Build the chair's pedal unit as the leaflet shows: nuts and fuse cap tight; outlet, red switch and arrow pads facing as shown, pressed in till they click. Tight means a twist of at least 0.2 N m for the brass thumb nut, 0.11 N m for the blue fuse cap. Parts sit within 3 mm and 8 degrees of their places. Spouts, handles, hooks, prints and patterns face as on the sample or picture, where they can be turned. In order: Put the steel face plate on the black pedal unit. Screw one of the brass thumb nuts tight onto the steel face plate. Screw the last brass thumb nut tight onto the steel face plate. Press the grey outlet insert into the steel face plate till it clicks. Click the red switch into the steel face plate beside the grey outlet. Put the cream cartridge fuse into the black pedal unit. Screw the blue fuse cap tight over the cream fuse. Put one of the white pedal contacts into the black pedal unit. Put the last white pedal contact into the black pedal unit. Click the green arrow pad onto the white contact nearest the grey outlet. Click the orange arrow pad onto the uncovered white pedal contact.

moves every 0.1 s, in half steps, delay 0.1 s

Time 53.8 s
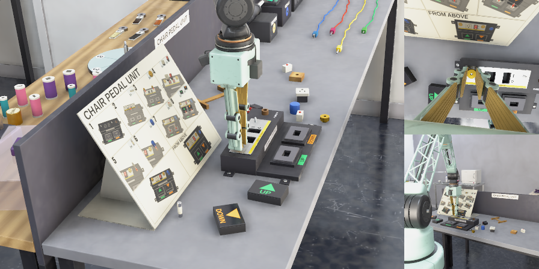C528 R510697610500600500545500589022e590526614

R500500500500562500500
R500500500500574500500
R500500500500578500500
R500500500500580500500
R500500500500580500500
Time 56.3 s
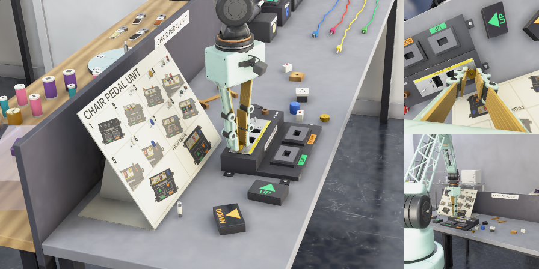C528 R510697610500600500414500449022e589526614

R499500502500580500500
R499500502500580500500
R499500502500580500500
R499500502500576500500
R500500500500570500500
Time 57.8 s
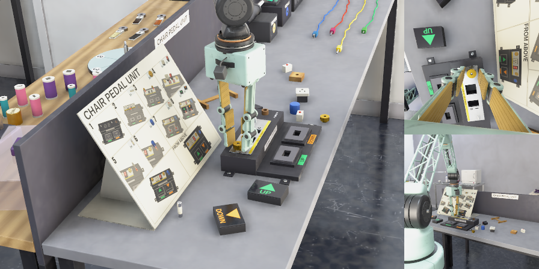C528 R510697610500600500421500561038e589526615

hold
R500498500
R500486500
R500472500
R514466512500484500500
R530470529500466500500
R547480547500448500500
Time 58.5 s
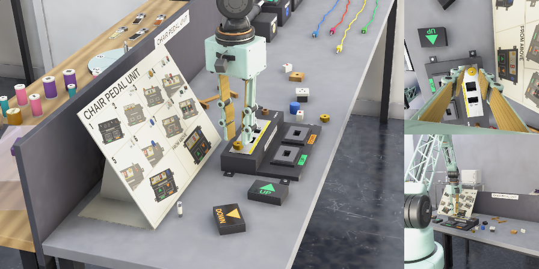C528 R512692612500600500416500554038e594521616

R560492556500436500500
R565500560501430498500
R566500561501428498500
R563500561501428498500
R565500560503428497500
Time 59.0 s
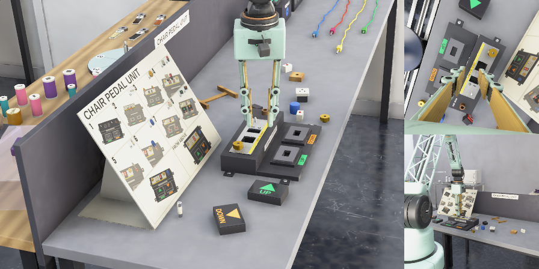C528 R526690626498600499400498502038e602514624

R563500558503430497500
R562500557503432497500
R560500558503432497500
R559500557503432497500
R562508557503432497500
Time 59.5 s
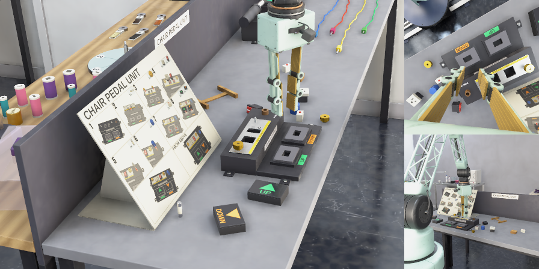C528 R545690643499600499425498434038e612507636

R560514556503432497500
R560522556503432497500
R559530557503434497500
R559536557501434498500
R557536553501436498500
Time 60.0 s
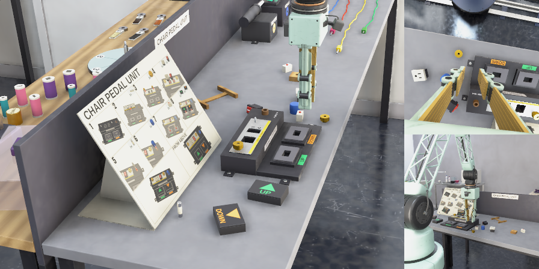C528 R560695657499600499473499404038e615507644

R548532545504446498500
R532526531504464498500
R517518515503480497500
R506508505
R500502500
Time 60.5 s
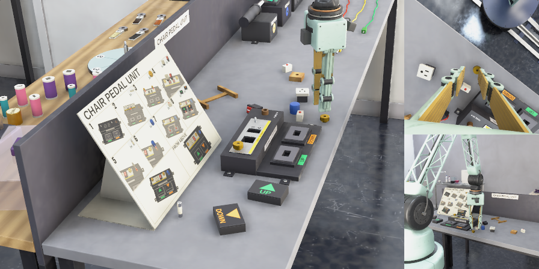C528 R571703668499600499515499401038e614509653

hold
hold
R504500490
R507502480
R506518478
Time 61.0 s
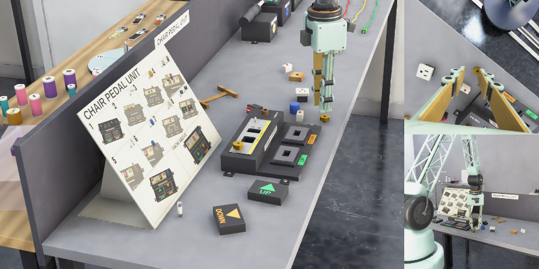C528 R572703666500600500516500401038e614509652

R505532486
R504534493
R503522497
R500512500
hold
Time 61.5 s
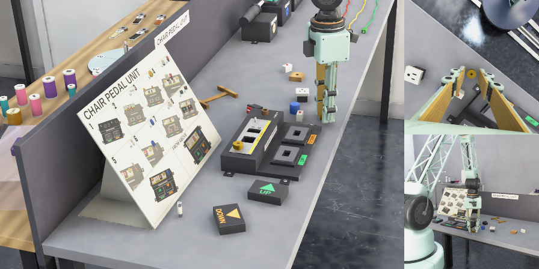C528 R573709664500600500516500401038e608513652

hold
R498500499500500500462
R500500500
hold
hold
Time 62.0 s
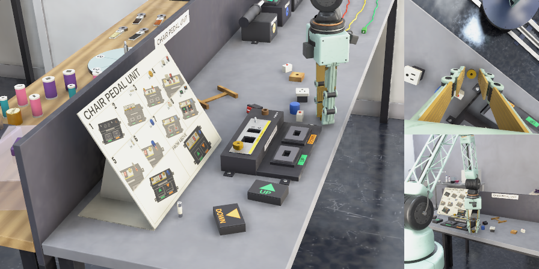C528 R572710664500600500516500401036e608513652

hold
hold
hold
hold
R497484500500498500500
R491464498500492500500
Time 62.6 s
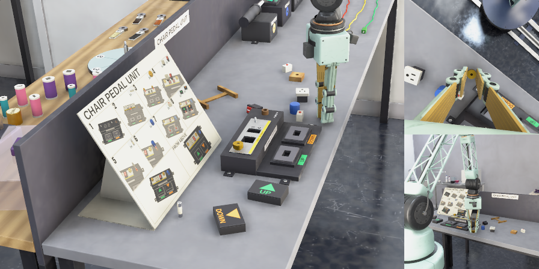C528 R572710664500600500516500401023e608513652

R469444486500472500500
R445436478500448500500
R427436474500434500500
R422446471500428500500
R419466471499426502500
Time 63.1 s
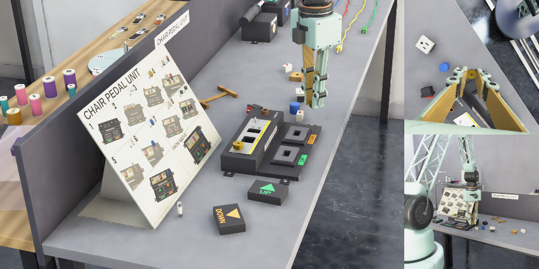C528 R562695660500600500548500413023e615507645

R419482471499428502500
R417494470499426502500
R417500467499426502500
R417504470499428504500
R420502470499428504500
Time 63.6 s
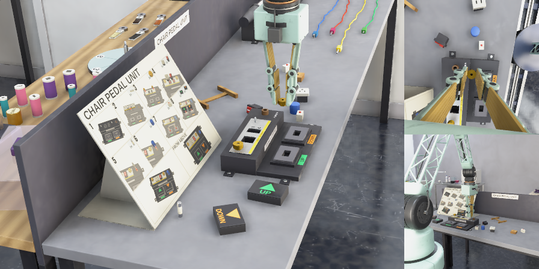C528 R537690650502600501596499471023e605513637

R430502473499436504500
R443506480499450504500
R467514489499472504500
R490518496499490502500
R500514500
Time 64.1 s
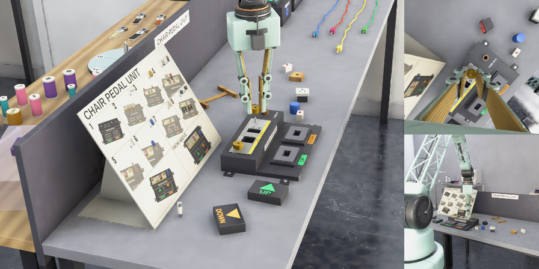C528 R523692645501600501599499515023e599518634

R502506501
hold
hold
hold
R500504500
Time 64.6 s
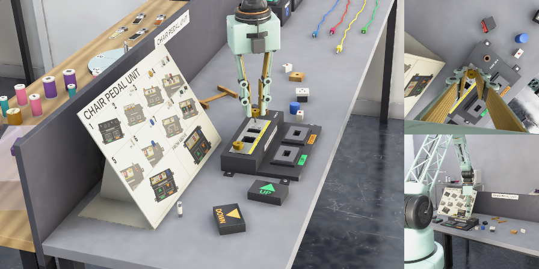C528 R523693645500600500599500516023e598518635

R500508500
R500508500
R500508500
R500508500
R500508500
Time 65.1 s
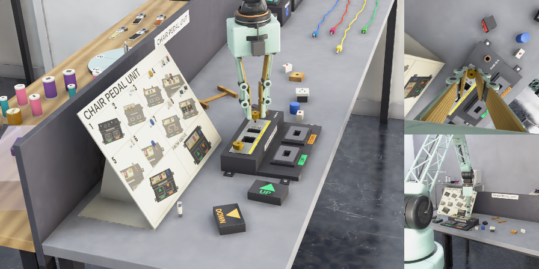C528 R523695645500600500599500516023e597519635

R500506500
R500508500
hold
hold
R500502500500502500500
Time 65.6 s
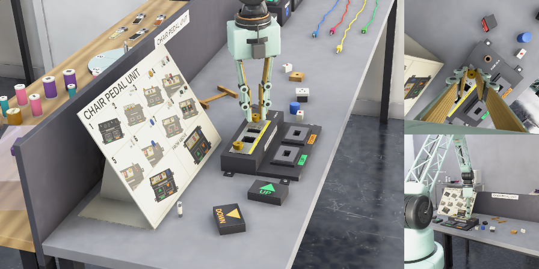C528 R523697645500600500599500516023e596520635

R500502500500508503500
R500502500500526500500
R500502500500546500500
R500502500500564500500
R500502500500578500500
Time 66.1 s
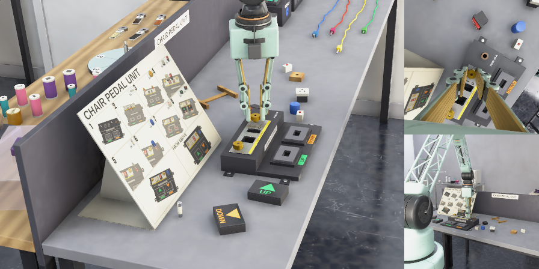C528 R523697645500600501600500490023e596520635

R500502500500582500500
R500502500500582500500
R500502500500582500500
R500502500500582500500
R500502500500582500500
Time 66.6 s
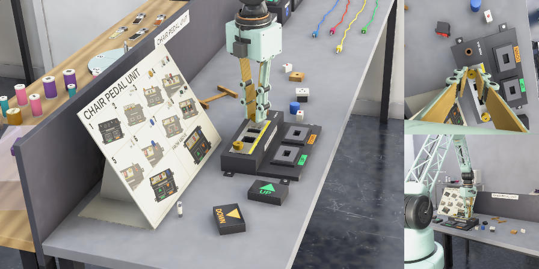C528 R523697645500600500564500423023e596520635

R500502500500580500500
R500502500500580500500
R500502500500582500500
R500502500500582500500
R500502500500582500500
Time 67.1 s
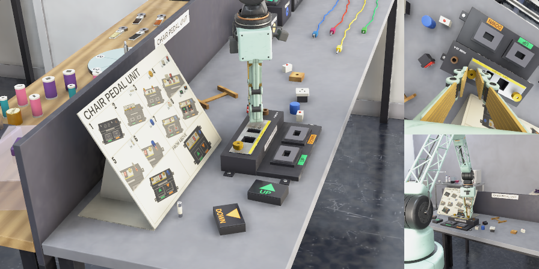C528 R523697645500600500484500401023e596520635

R500502500500580500500
R499502502500582500500
R499502502500582500500
R499502502500580500500
R499502502500582500500
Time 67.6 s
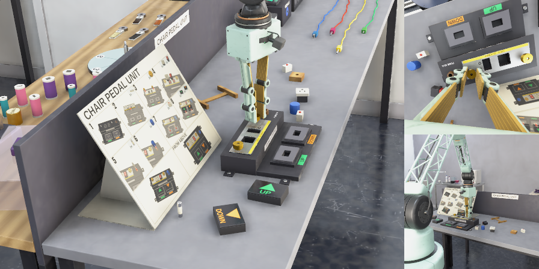C528 R523697645500600500424500435023e596520635

R499502502500582500500
R499502502500582500500
R499502502500582500500
R499502502500580500500
R499502502500580500500
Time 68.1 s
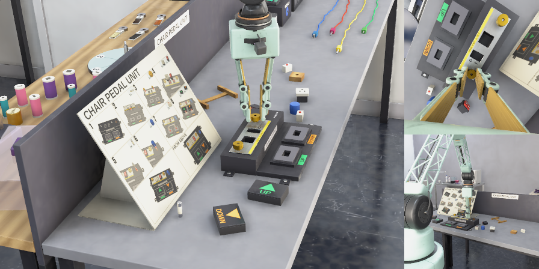C528 R523697645500600499400500507023e596520635

R499502502500582500500
R499502502500582500500
R499502502500580500500
R499502502500578500500
R499502502500578500500
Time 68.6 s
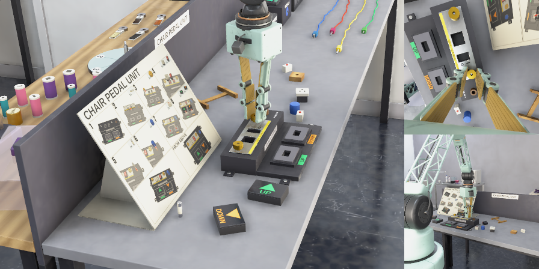C528 R523697645499600500439500579023e596520635

R499502502500578500500
R500502500500568500500
R500502500500538500500
hold
hold
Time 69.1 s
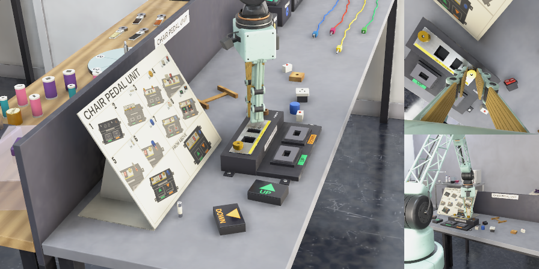C528 R523697645499600500482500598023e596520635

R500502500500496500510
R500502500500490500508
R500502500500472500500
R500502500500454500500
R500500500500438500500
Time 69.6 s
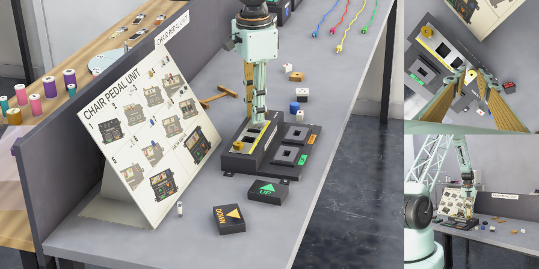C528 R523697645499600500463500593031e596520635

R500500500500426500500
R500498500500422500500
R500500500500420500500
R500500500500418500500
R500500500500420500500
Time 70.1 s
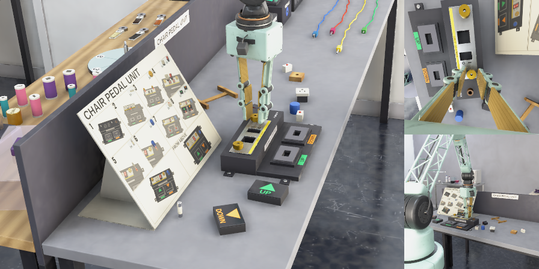C528 R523697645499600500414500550031e596520635

R502500501500420500500
R500500503500418500500
R499500502501418498500
R500500500501420498500
R500500497500420500500
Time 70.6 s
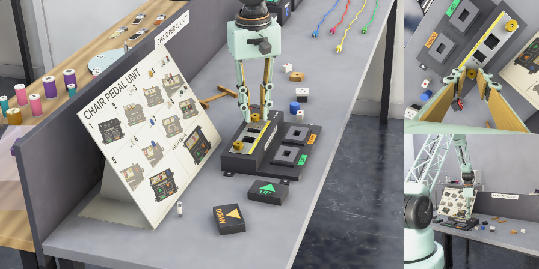C528 R523697645500600500405500468031e596520635

R500500500500420500500
R500500500500418500500
R500500500500418500500
R500500500500420500500
R500500500500420500500
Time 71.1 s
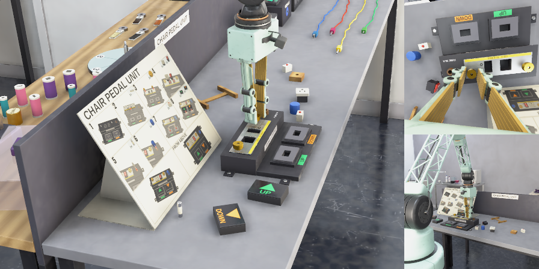C528 R523697645500600500448500414031e596520635

R500500500500418500500
R500500500500418500500
R500500500500420500500
R500500500500420500500
R500500500500418500500
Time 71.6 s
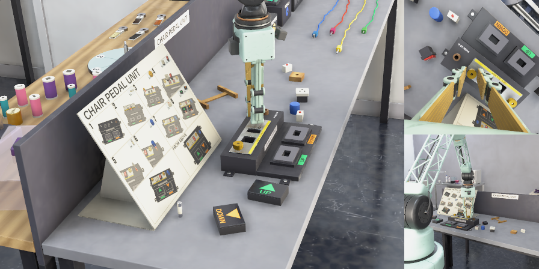C528 R523697645500600500523500403031e596520635

R500500500500418500500
R500500500500420500500
R500500500500420500500
R500500500500420500500
R500500500500420500500
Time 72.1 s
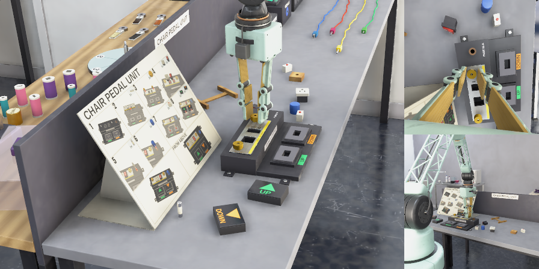C528 R523697645500600500585500447031e596520635

R500500500500420500500
R500500500500420500500
R500500500500418500500
R500500500500418500500
R500500500500420500500
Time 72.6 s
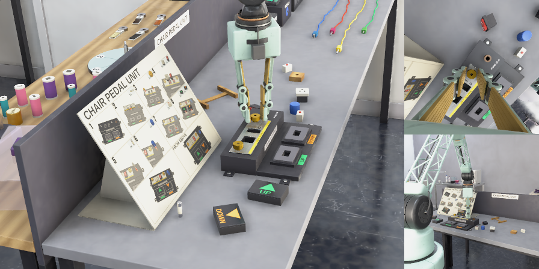C528 R523697645500600500598500522031e596520635

R500500500500444500500
R500500500500478500500
hold
hold
R500500500500504500468
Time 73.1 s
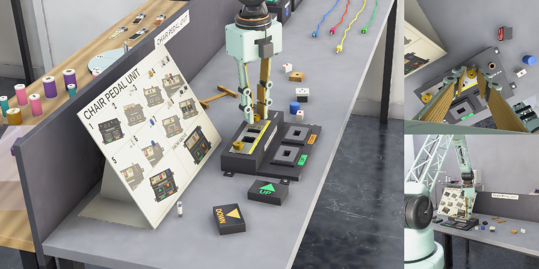C528 R523697645500600500585500552031e596520635

R500500500500508500500
R500500500500526500500
R500500500500546500500
R500500500500564500500
R500500500500576500500
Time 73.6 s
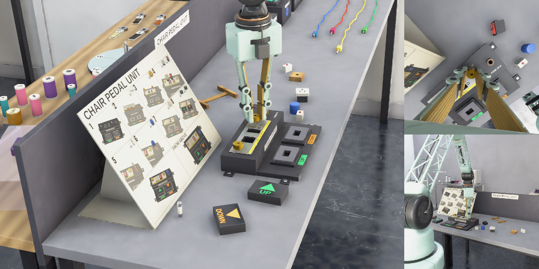C528 R523697645500600500596500529023e596520635

R500500500500582500500
R500500500500582500500
R500500500500580500500
R500500500500580500500
R500500500500582500500
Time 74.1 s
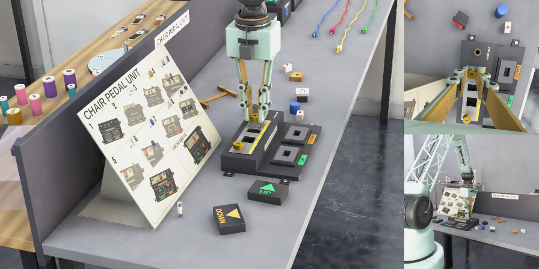C528 R523697645500600500589500454023e596520635

R500500500500582500500
R500500500500580500500
R500500500500580500500
R500500500500582500500
R500500500500582500500
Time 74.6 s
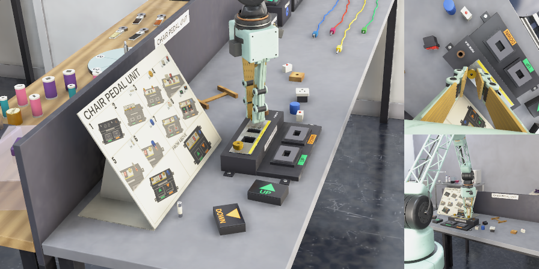C528 R523697645500600500531500405023e596520635

R500500500500580500500
R500500500500580500500
R500500500500582500500
R500500500500582500500
R500500500500580500500
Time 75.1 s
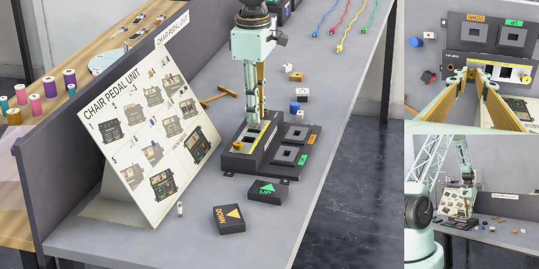C528 R523697645500600500455500411023e596520635

R500500500500580500500
R500500500500582500500
R500500500500582500500
R500500500500580500500
R500500500500580500500
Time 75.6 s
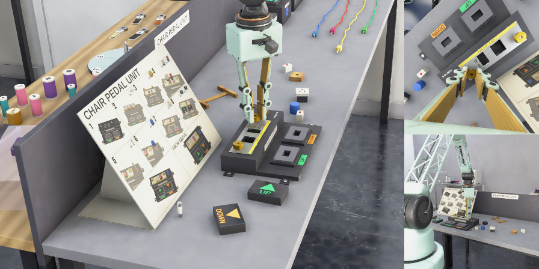C528 R523697645500600500405499468023e596520635

R500500500498582499500
R500500500498582499500
R500500500500580500500
R500500500500580500500
R500500500500582500500
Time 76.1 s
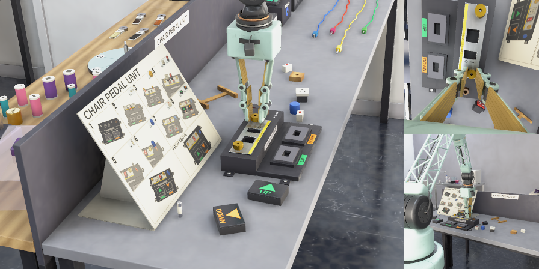C528 R523697645499600500410500543022e596520635

R500500500500582500500
R500500500500580500500
R500500500500580500500
R500500500500578500500
R500500500500554500500
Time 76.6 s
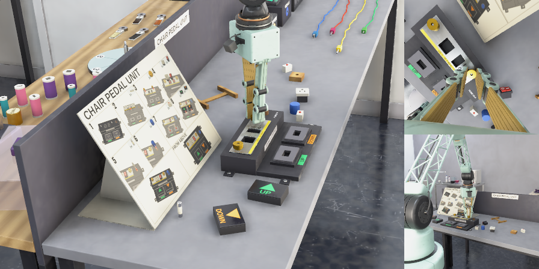C528 R523697645500600500472500596022e596520635

R500500500500522500500
hold
hold
R500500500500496500510
R500500500499490502509
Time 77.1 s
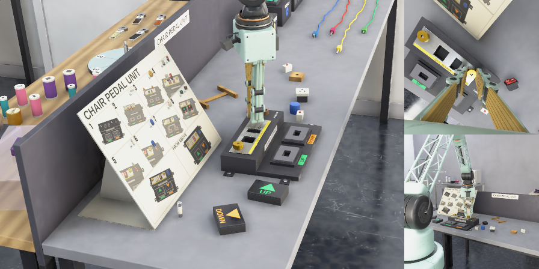C528 R523698645500600500481500598023e596520635

R500500500500474500500
R500500500500454500500
R500500500500436500500
R502500501500426500500
R500500500500420500500
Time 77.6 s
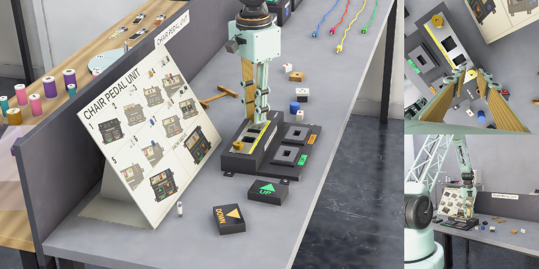C528 R523697645499600500438500579032e596520635

R500500500500418500500
R500500500500418500500
R499500502500420500500
R499500502500420500500
R500500500500420500500
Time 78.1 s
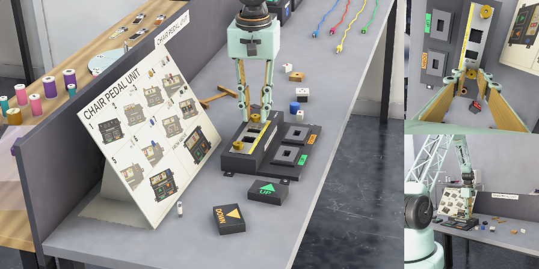C528 R523697645500600500401500513032e596520636

R500500500500420500500
R500500500500420500500
R500500500500418500500
R500500500500418500500
R500500500500420500500
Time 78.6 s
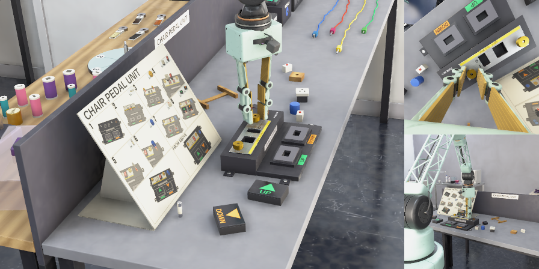C528 R523698645500600499416500446032e596520636

R500500500500420500500
R500500500500418500500
R500500500500418500500
R500500500500420500500
R500500500500420500500
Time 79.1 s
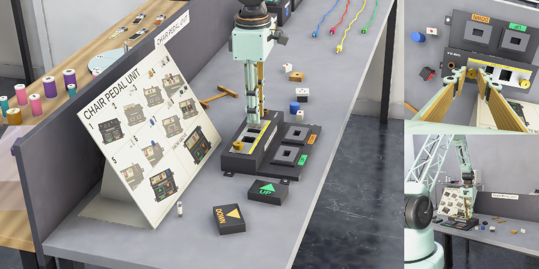C528 R523697645500600499478500402032e596520636

R500500500500420500500
R500500500502418501500
R500500500502418501500
R500500500500420500500
R500500500500420500500
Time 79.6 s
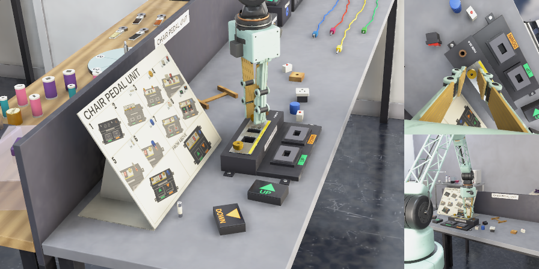C528 R523697645500600500553500415032e596520635

R500500500500420500500
R500500500500420500500
R500500500500418500500
R500500500500418500500
R500500500500420500500
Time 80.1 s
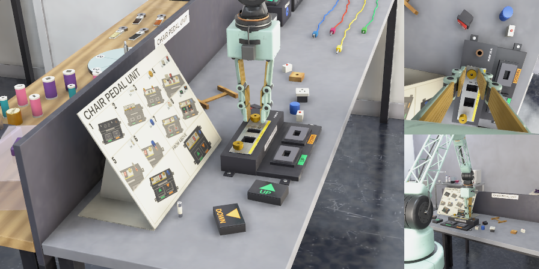C528 R523697645500600500597500476032e596520635

R500500500500420500500
R500500500500420500500
R500500500500420500500
R500500500500420500500
R500500500500418500500
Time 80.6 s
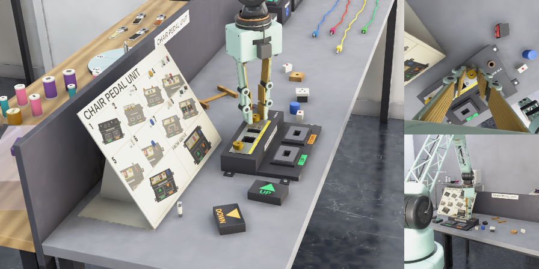C528 R523698645500600500586500551032e596520635

R500500500500418500500
R500500500500426500500
R500500500500454500500
hold
hold
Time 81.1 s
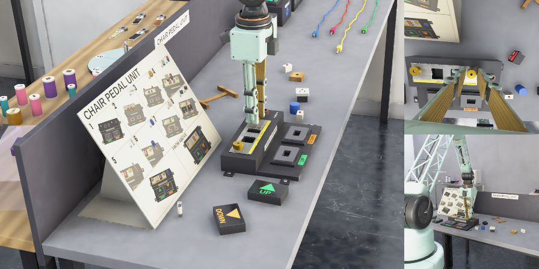C528 R523698645500600500543500591032e596520635

hold
R500500500500504500468
R500500500500508500500
R500500500500526500500
R500500500500546500500
